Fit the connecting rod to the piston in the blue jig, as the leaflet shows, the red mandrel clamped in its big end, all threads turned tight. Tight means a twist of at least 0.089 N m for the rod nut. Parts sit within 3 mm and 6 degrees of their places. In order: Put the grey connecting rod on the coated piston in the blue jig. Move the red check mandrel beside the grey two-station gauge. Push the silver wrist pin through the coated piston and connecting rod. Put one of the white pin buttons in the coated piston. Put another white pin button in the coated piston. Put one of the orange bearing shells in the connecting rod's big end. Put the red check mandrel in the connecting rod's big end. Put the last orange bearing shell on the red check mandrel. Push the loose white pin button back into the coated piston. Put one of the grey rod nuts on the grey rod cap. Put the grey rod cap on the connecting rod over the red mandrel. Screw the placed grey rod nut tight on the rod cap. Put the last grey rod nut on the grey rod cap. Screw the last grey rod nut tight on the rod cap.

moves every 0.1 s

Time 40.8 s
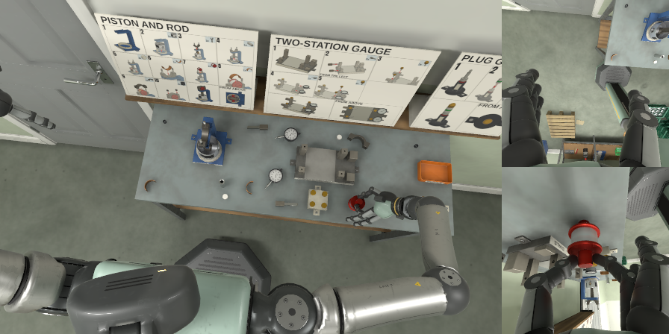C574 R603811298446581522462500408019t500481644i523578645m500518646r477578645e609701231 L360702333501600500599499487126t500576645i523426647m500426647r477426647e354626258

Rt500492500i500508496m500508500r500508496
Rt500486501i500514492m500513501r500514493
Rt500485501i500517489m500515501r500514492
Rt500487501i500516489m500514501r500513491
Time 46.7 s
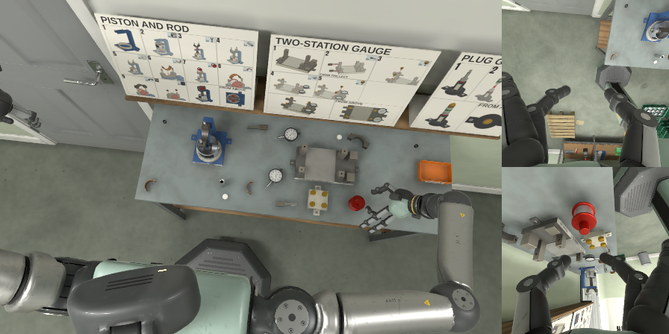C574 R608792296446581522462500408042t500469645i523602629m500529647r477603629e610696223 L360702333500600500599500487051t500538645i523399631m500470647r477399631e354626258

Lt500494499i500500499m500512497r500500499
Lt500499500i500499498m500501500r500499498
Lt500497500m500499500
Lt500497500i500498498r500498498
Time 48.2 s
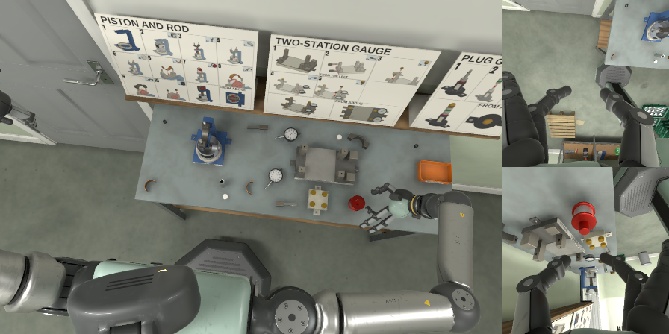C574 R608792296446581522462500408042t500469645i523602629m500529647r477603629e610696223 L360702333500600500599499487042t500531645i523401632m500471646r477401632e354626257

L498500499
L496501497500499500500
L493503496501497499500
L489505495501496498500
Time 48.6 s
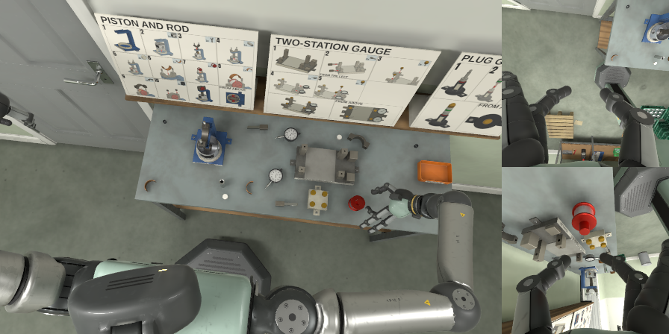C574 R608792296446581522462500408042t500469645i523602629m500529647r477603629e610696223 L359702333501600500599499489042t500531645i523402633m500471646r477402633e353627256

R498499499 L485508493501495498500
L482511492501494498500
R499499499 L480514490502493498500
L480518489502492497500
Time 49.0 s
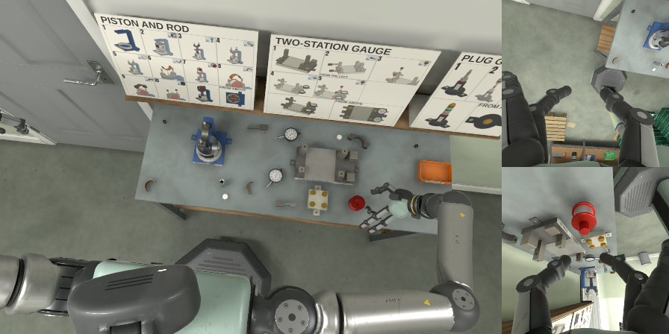C574 R608792296446581522462500408042t500469645i523602629m500529647r477603629e610696223 L351708329505600503600495500042t500531645i523402633m500471646r477402633e346632252

L480522488501492496500
L481526487500491495500
L483531487500491495500
L486537487500491495500
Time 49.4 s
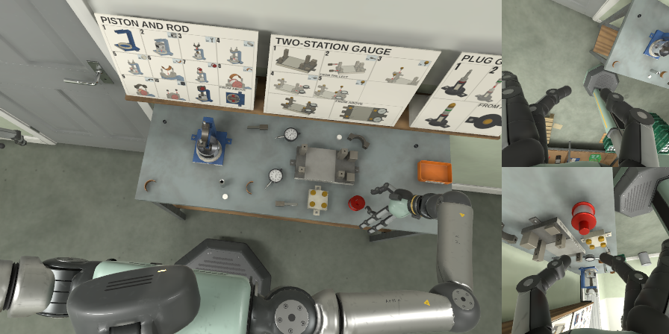C574 R608792296446581522462500408042t500469645i523602629m500529647r477603629e610696223 L343721324512599504598488513042t500531645i523402633m500471646r477402633e336642247

L492541488500491494500
L498545488499492494500e477539493
L505549490498493493500e478543497
L514552492498494493500e480547501
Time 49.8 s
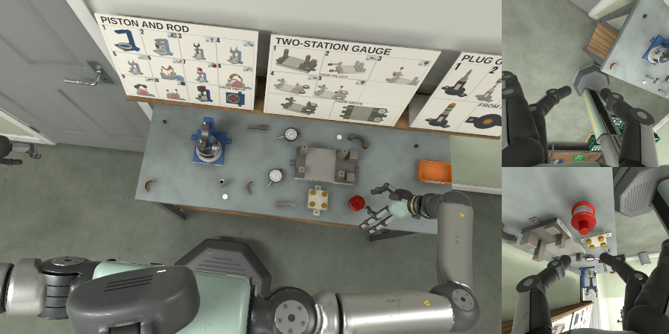C574 R608792296446581522462500408042t500469645i523602629m500529647r477603629e610696223 L344741320522598504594478525042t500531645i523402633m500471646r477402633e326658243

L523553495498496493500e483549504
L532553497497498493500e487551510
L541551499497499493500e491551514
L550547501498501493500e496551519
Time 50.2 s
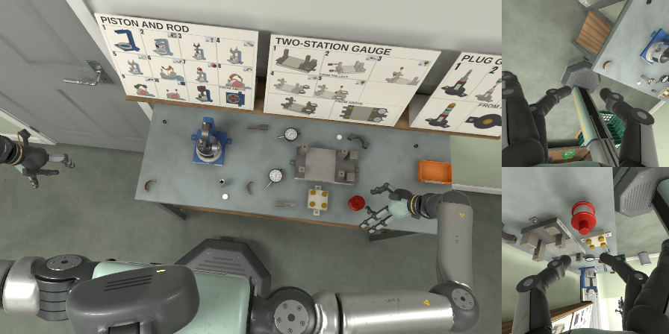C574 R607792296446581522462500408042t500469645i523602629m500529647r477603629e610696223 L359764319532595501591469529042t500531645i523402633m500471646r477402633e320680247

L558542503498503494500
L565537504499505495500
L569532504500506496500e510543533
L572525503501508497500e515537537
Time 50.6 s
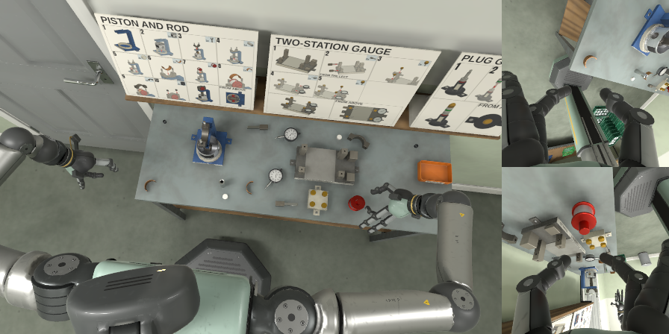C574 R607792296446581522462500408042t500469645i523602629m500529647r477603629e610696223 L388780321538592496590463522042t500531645i523402633m500471646r477402633e323701259

L575518502502510498500e521532544
L575514498502511499500e525528545
L572508497504511500500e528521545
L570504493505512500500e533516546
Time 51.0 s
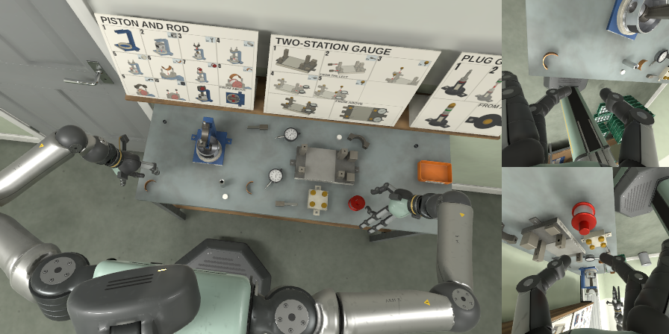C574 R608792296446581522462500408042t500469645i523602629m500529647r477603629e610696223 L421785321538592493592462505042t500531645i523402633m500471646r477402633e333713279

L565501491507512501500e536509545
L559499489508512502500e537502543
L553497487509513503500e539498541
L547496486509513504500e540493539
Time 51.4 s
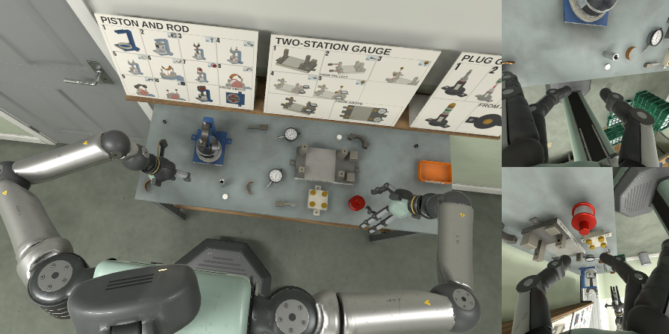C574 R608792296446581522462500408042t500469645i523602629m500529647r477603629e610696223 L444785316535594497593465485042t500531645i523402633m500471646r477402633e350715298

L539496486509512504500e541488535
L534496486510512504500e540486531
L527496487510511504500e538484526
L522496488510510504500e537480523
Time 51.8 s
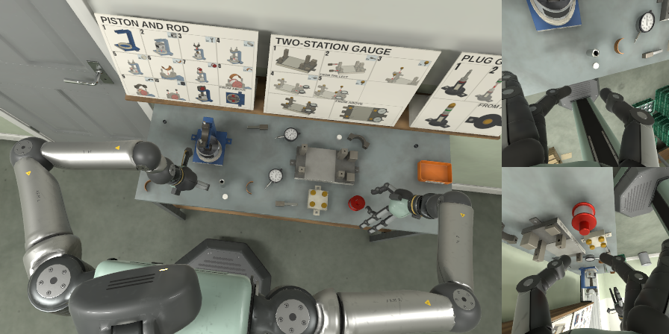C574 R608792296446581522462500408042t500469645i523602629m500529647r477603629e610696222 L461784310528596506590477462042t500531645i523402633m500471646r477402633e367709311

L517497489510509504500e535480519
L514498490510509504500e534481516
L510498492509508504500e531482513
L507498494508507503500e527482509
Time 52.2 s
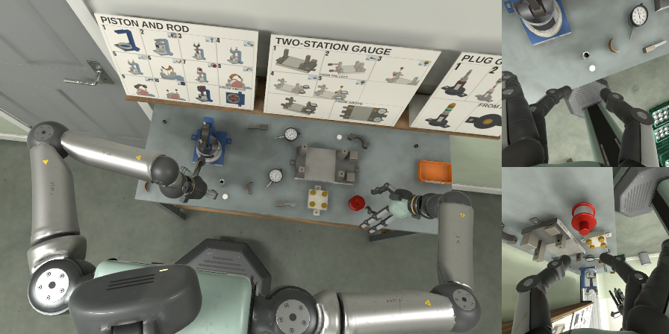C574 R608792296446581522462500408042t500469645i523602629m500529647r477603629e610696222 L466783307524596516585487450042t500531645i523402633m500471646r477402633e381700318

L505498496508506503500e524485508
L503498497507505503500e522486507
L501499497506505502500e517487504
L500499497505504502500
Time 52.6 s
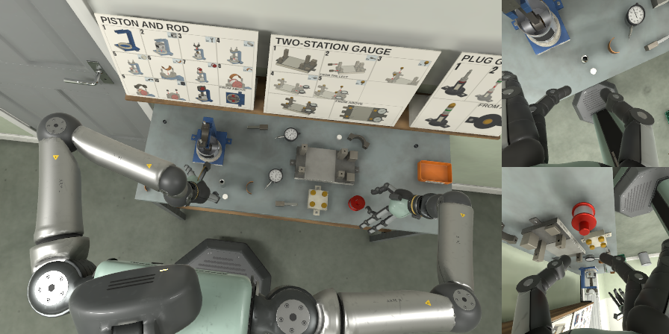C574 R608792296446581522462500408042t500469645i523602629m500529647r477603629e610696222 L468783306521594525581497441042t500531645i523402633m500471646r477402633e391694321

L500499498504503501500e511493503
L500499499502502501500
hold
hold
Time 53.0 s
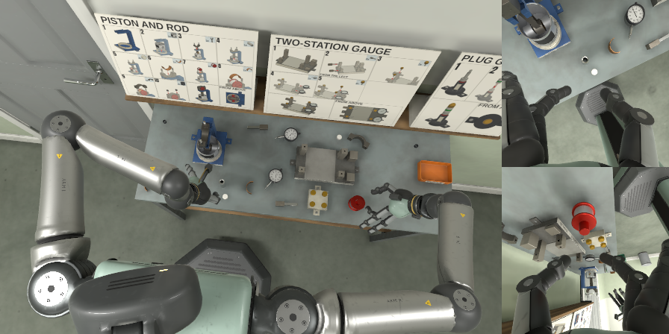C574 R608792296446581522462500408042t500469645i523602629m500529647r477603629e610696222 L469783306521594527579500439042t500531645i523402633m500471646r477402633e394692321

L500505501e503498501
L501512505e503502502
Re500500502 L504522510501500500500e501513499
L506530513
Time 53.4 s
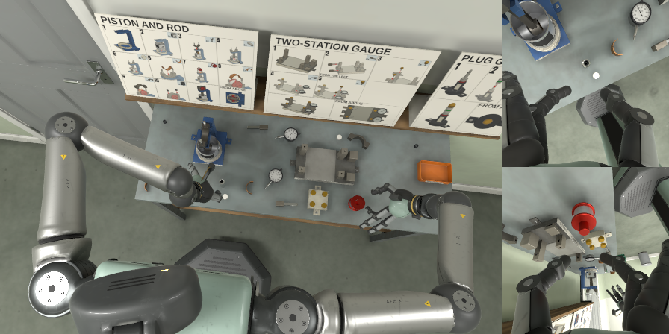C574 R608792296446581522462500408042t500469645i523602629m500529647r477603629e610697222 L470790309520594527579500439042t500531645i523402633m500471646r477402633e395694322

L506533514
L505533514
L504525511
L503516506
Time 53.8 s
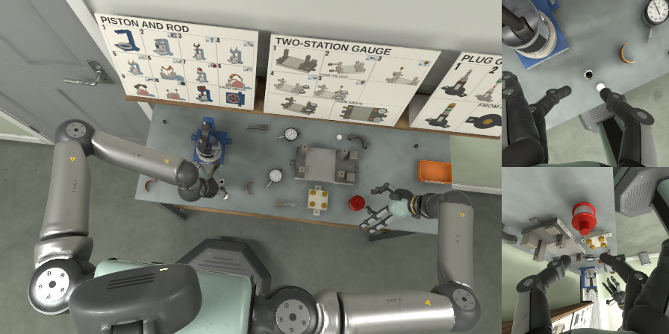C574 R608792296446581522462500408042t500469645i523602629m500529647r477603629e610696222 L473803315520594527579500439042t500531645i523402633m500471646r477402633e395704321

L501507502
hold
hold
hold
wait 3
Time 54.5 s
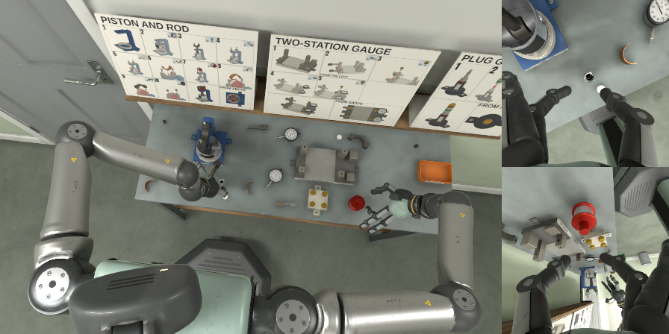C574 R608792296446581522462500408042t500469645i523602629m500529647r477603629e610696222 L473804315521594527579500439042t500531645i523402633m500471646r477402633e395705321

L500499500
hold
L499499499
hold
L499500499
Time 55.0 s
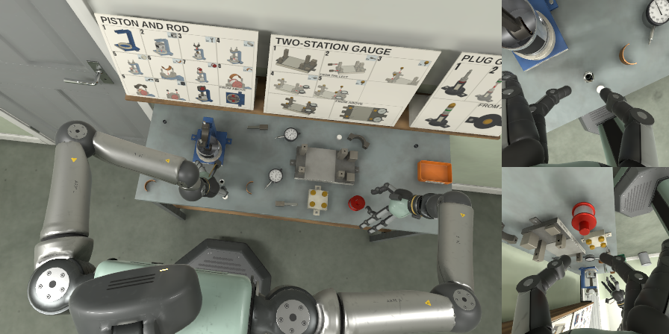C574 R608792296446581522462500408042t500469645i523602629m500529647r477603629e610696222 L473804316521594527579500439042t500531645i523402633m500471646r477402633e395705321

L501505500
L504510501
L505515503
L505517504
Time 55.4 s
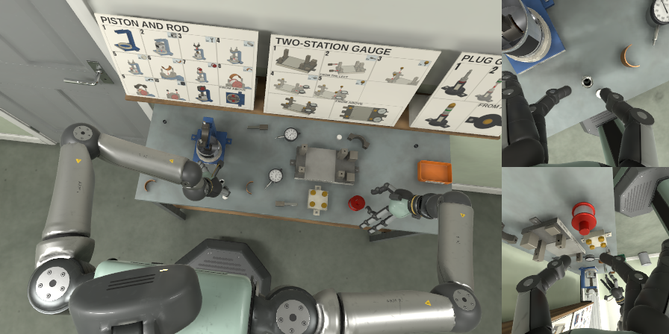C574 R608792296446581522462500408042t500469645i523602629m500529647r477603629e610696222 L476809317520594527579500439042t500531645i523402633m500471646r477402633e397708320

L504516503
L503514502
L502512503
L501510503
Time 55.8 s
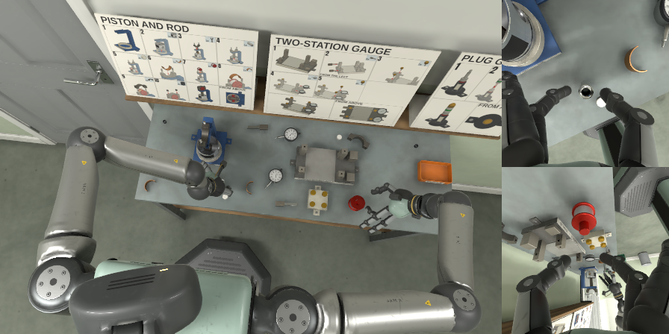C574 R608792296446581522462500408042t500469645i523602629m500529647r477603629e610696222 L477815318521594527579500439042t500531645i523402633m500471646r477402633e398712320

L500505501
hold
hold
L500498499t500498500m500502500
L500497499t500495500m500505500
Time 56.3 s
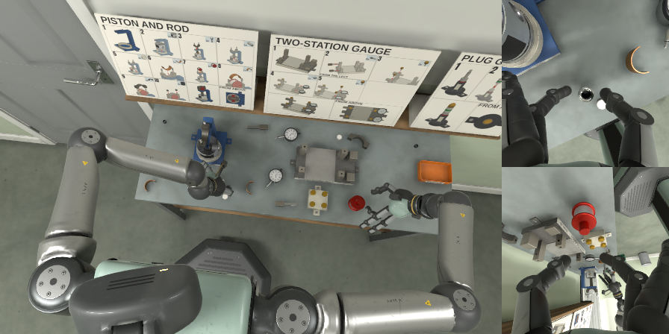C574 R608792296446581522462500408042t500469645i523602629m500529647r477603629e610696222 L478816319521594527579500439041t500531645i523402633m500472646r477402633e399713320

Lt500492500m500508500
Lt500489500m500511500
L499499499t500488500m500512500
Lt500488500m500510500
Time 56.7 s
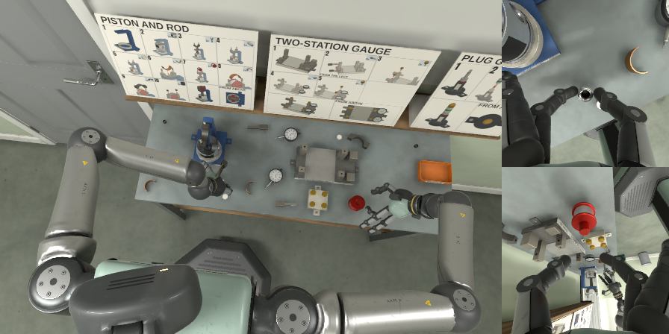C574 R608792296446581522462500408042t500469645i523602629m500529647r477603629e610696222 L478816319521594527579500439022t500522645i523402633m500482647r477402633e399713320

Lt500494498i500497497m500509497r500497497
Lt500487494i500499499m500522489r500499499
Lt500479489i500502502m500535479r500502502
Lt500476488i500504503m500536478r500504503
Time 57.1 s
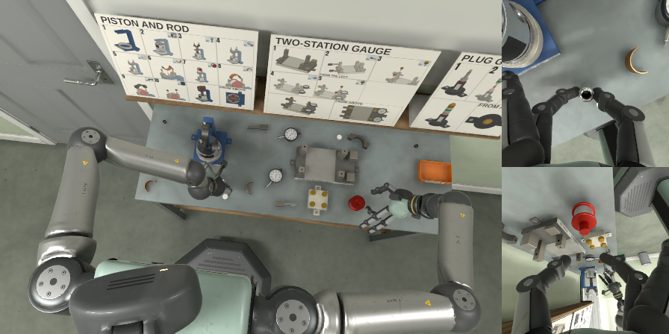C574 R608792296446581522462500408042t500469645i523602629m500529647r477603629e610696222 L478816319521594527579500439015t500518644i523404635m500485646r477404635e399713320

Lt500475488i500505504m500537478r500505504
Li500505504r500505504
Lt500475488i500506504r500506504
Li500504502r500504502
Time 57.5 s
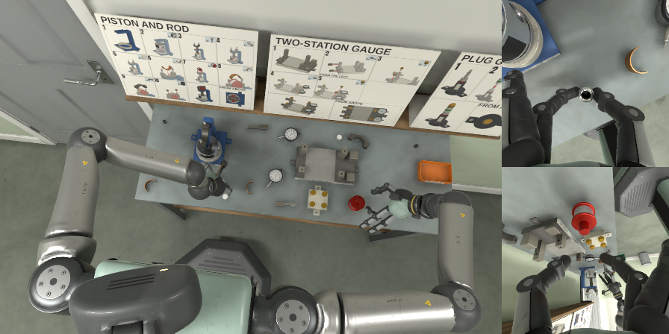C574 R608792296446581522462500408042t500469645i523602629m500529647r477603629e610696222 L478816319521594527579500439014t500517644i523410639m500485646r477410639e399713320

hold
L499498499i500504502r500504502
L499493499i500506504r500506504
L498487499
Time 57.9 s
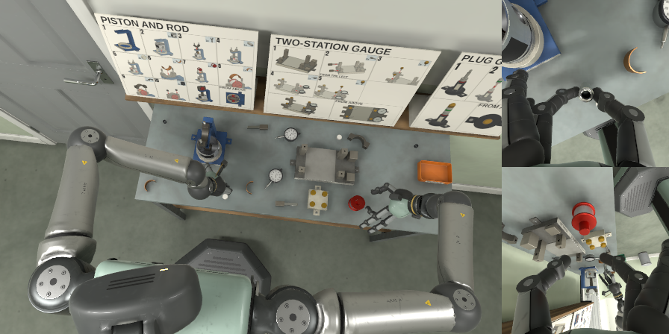C574 R608792296446581522462500408042t500469645i523602629m500529647r477603629e610696222 L478814319521594527579500439014t500517644i523415642m500485646r477415642e399712320

L497480497
L497475496i500501500r500501500
L497476496
L497483497
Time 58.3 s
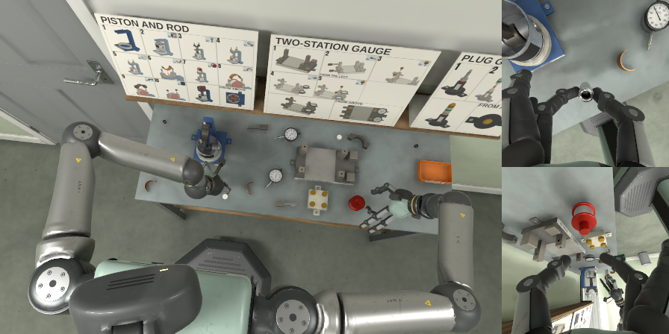C574 R608792296446581522462500408042t500469645i523602629m500529647r477603629e610696222 L477805317521594527579500439014t500517644i523418643m500485646r477418643e398707321

L498491498i500502501r500502501
hold
L499499499
hold
hold
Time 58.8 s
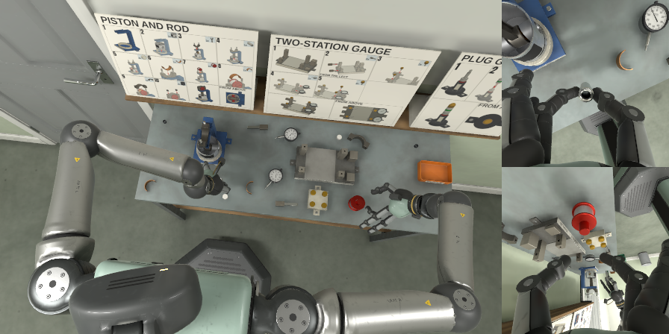C574 R608792296446581522462500408042t500469645i523602629m500529647r477603629e610696222 L477803317521594527579500439014t500517644i523420644m500485646r477420644e397705321

L499492499498495495500
L497484499495489491500
L492480499492484487500
L486479500489480484500
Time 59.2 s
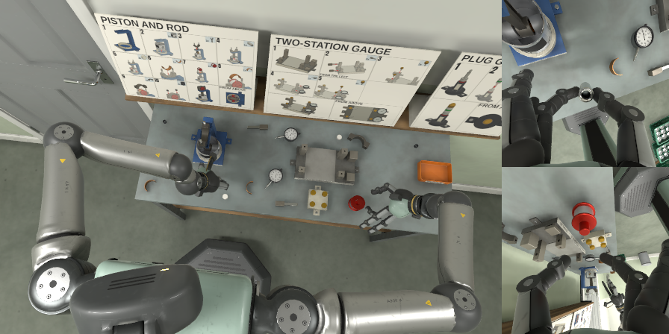C574 R608792296446581522462500408042t500469645i523602629m500529647r477603629e610696222 L475797317530593523588483456014t500517644i523420644m500485646r477420644e388705320

L476486502486479483500
L468495503485479483500
L464500503484478483500e435508464
L462500503483478484500e441504461
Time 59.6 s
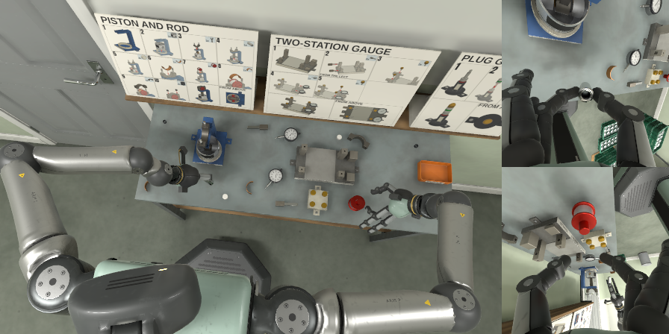C574 R608792296446581522462500408042t500469645i523602629m500529647r477603629e610696222 L462794319546588514589454494014t500517644i523420644m500485646r477420644e360707308

L463500504482480485500e449502460
L464500504481481485500e458500461
L464501504479481486500
L464501504478481487500
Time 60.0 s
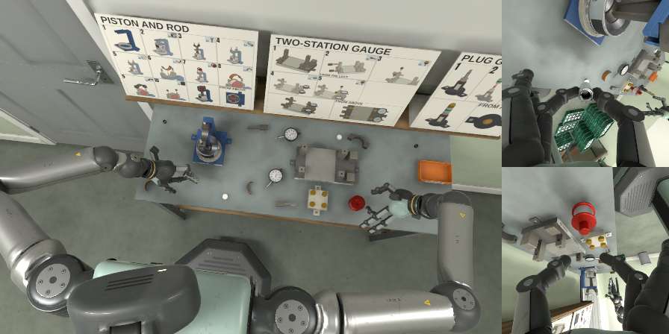C574 R608792296446581522462500408042t500469645i523602629m500529647r477603629e610696223 L448795321559580506576442530014t500517644i523420644m500485646r477420644e341707291

L466501506478482488500
L469503508477483489500
L475505513475484489500
L480507517474484490500
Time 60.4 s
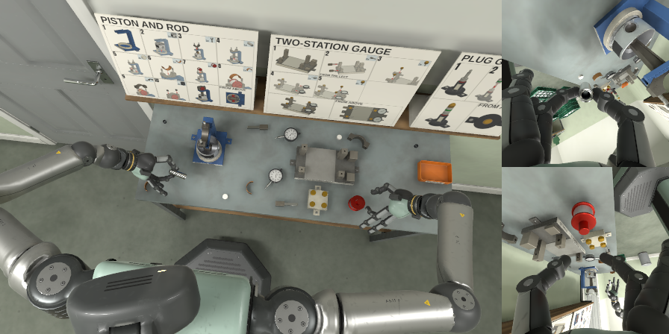C574 R608792296446581522462500408042t500469645i523602629m500529647r477603629e610696223 L436796325572569496553449568014t500517644i523420644m500485646r477420644e334708282

L488508521475485491500
L493510524474486491500
L497512527473487491500
L501513531473488492500
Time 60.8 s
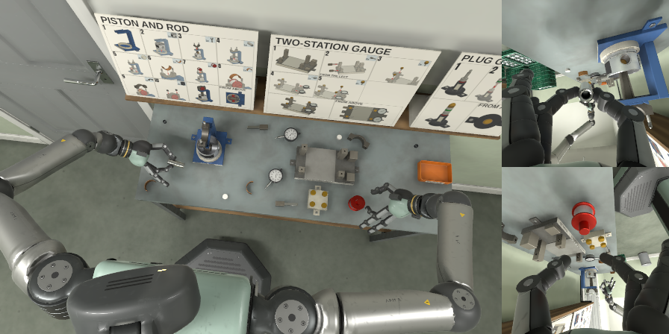C574 R608792296446581522462500408042t500469645i523602629m500529647r477603629e610696223 L432801337583554486528481594014t500517644i523420644m500485646r477420644e340714288

L503514531472489493500
L503514531472490494500
L503514530472492495500
L503512529473493495500e557520531
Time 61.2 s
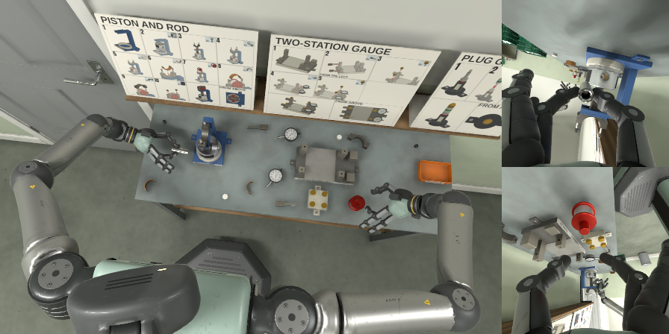C574 R608792296446581522462500408042t500469645i523602629m500529647r477603629e610696223 L435807351590538477515522596014t500517644i523420644m500485646r477420644e358725301

L502510525478495497500e555518524
L500507519484496498500e552519517
L500502510491498499500e535514508
Le515505503
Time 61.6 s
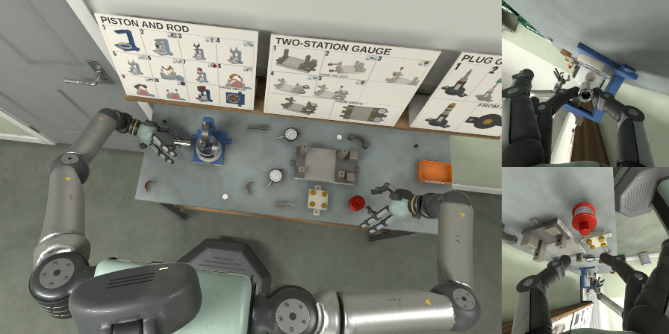C574 R608792296446581522462500408042t500469645i523602629m500529647r477603629e610696222 L435810358591531473512542590014t500517644i523420644m500485646r477420644e378732308

hold
hold
hold
hold
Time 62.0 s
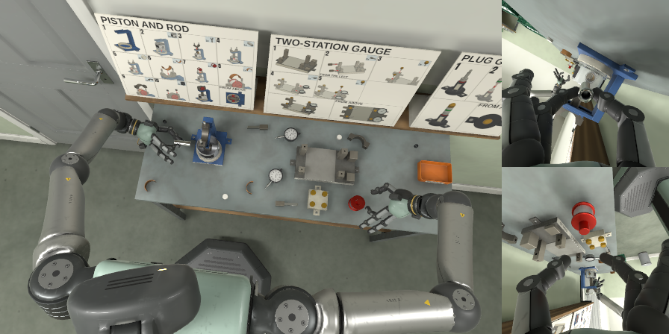C574 R608792296446581522462500408042t500469645i523602629m500529647r477603629e610696222 L435810358591531474512541590014t500517644i523420644m500485646r477420644e379732308

L502502499
L504506499
L506508498500499499500
L506509498
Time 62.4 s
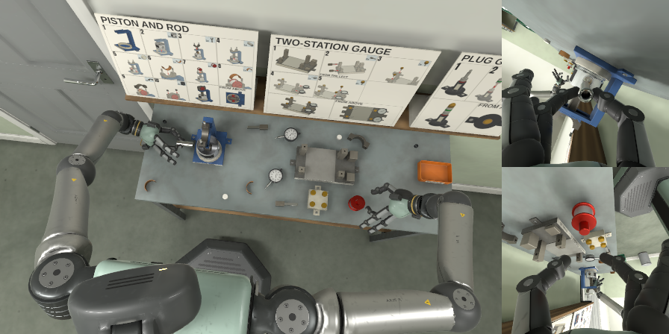C574 R608792296446581522462500408042t500469645i523602629m500529647r477603629e610696222 L437813358592530474512541590014t500517644i523420644m500485646r477420644e382734308

L505508499
L504507499
hold
L500500498
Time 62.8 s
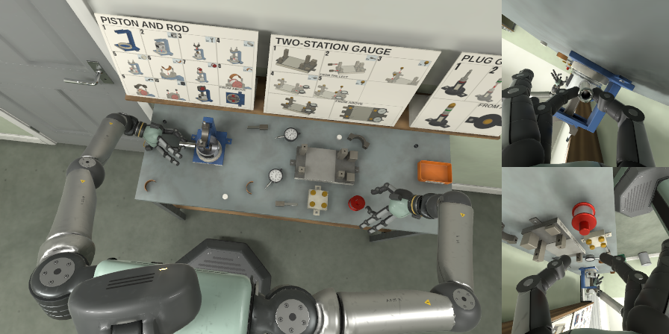C574 R608792296446581522462500408042t500469645i523602629m500529647r477603629e610696222 L439816358592530474512541590014t500517644i523420644m500485646r477420644e387738307

hold
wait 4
L500498498
hold
L499498498
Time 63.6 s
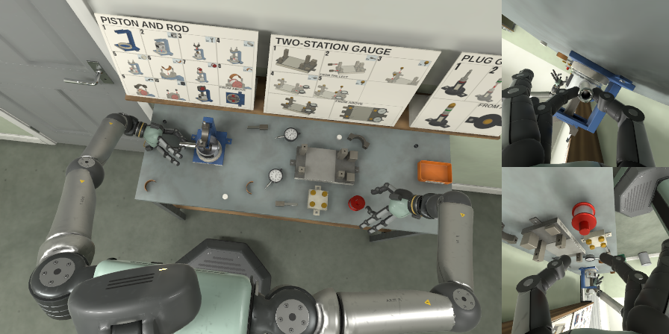C574 R608792296446581522462500408042t500469645i523602629m500529647r477603629e610696222 L439816358592530474512541590014t500517644i523420644m500485646r477420644e387738307

hold
L499498498
hold
L501498498500501500500
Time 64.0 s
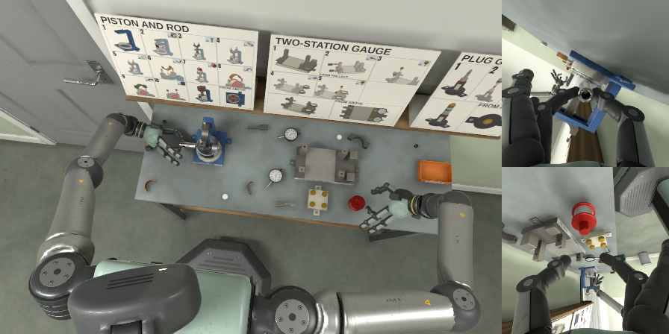C574 R608792296446581522462500408042t500469645i523602629m500529647r477603629e610696222 L439816358592530475512541590014t500517644i523420644m500485646r477420644e386738307

L503498498
L505498497
L505498497
L504498498
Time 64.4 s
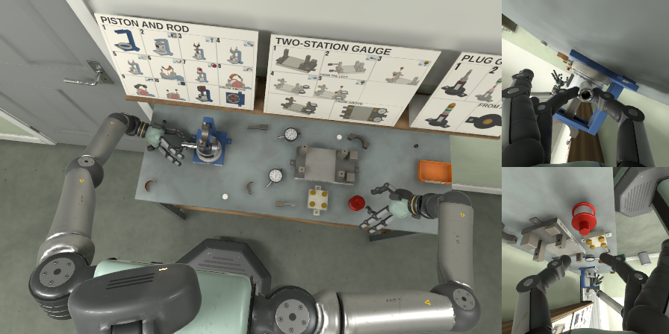C574 R608792296446581522462500408042t500469645i523602629m500529647r477603629e610696222 L441815357592530474512541590014t500517644i523420644m500485646r477420644e386737307

L503498498
hold
hold
L500499498
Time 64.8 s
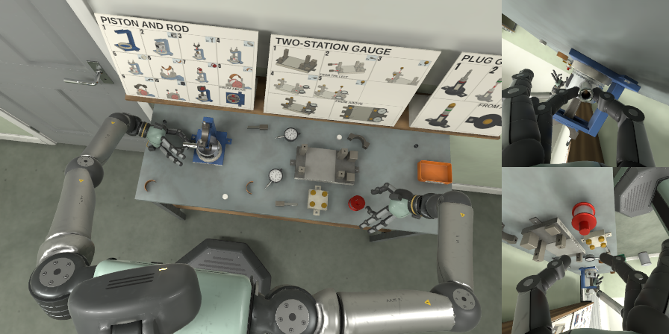C574 R608792296446581522462500408042t500469645i523602629m500529647r477603629e610696222 L442815357592530474512541590014t500517644i523420644m500485646r477420644e386737308

hold
hold
hold
L502498498
L504498498
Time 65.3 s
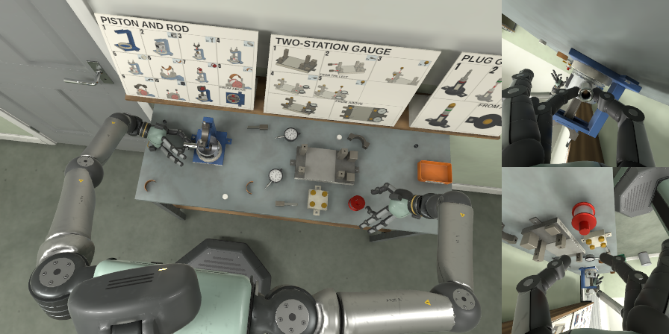C574 R608792296446581522462500408042t500469645i523602629m500529647r477603629e610696222 L444815357592530474512541590014t500517644i523420644m500485646r477420644e386737308

L505498498
L506498497
L506499497
L506499497
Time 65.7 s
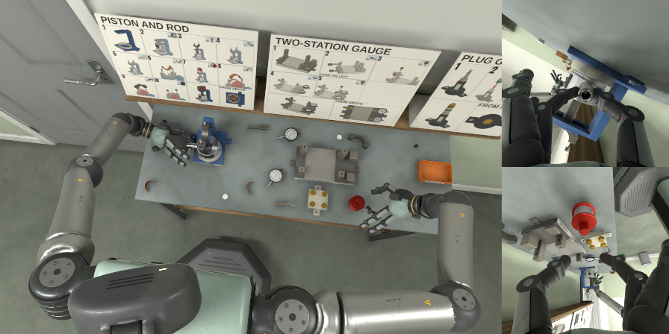C574 R608792296446581522462500408042t500469645i523602629m500529647r477603629e610696222 L446815357592530474512541590014t500517644i523420644m500485646r477420644e386737308

L506498497
L506498498
L506499498
L505499497
